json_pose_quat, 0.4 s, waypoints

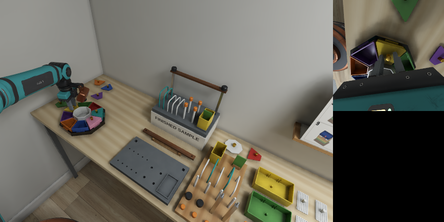R 734 70 65, 0 0 -100, 100 7 0, 26. Base. Camera 45 -512 764, 73 5 -68, 13 -99 7
{"arm": {"position": [0.734, 0.070, 0.065], "rotation": [0.000, -0.680, -0.733, 0.001], "gripper": 0.026}, "base": [0.000, 0.000, 0.000]}

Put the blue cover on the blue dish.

{"arm": {"position": [0.756, 0.064, 0.099], "rotation": [0.000, -0.707, -0.707, 0.001]}}
